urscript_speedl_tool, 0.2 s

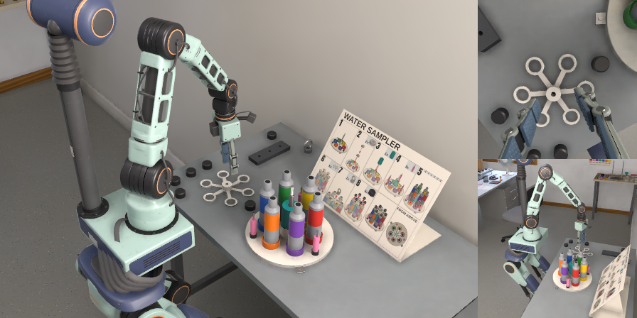R -31 1147 1536, 6 100 1, 37 -1 -93, 58. Base. Camera 1264, 0 59 81, 100 0 0

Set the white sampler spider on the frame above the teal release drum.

speedl(in_tool([-0.032, -0.041, 0.159, 0.02, -0.18, 0.01]), a=5)
rq_move(148)
set_base([0.000, 0.000, 0.00])
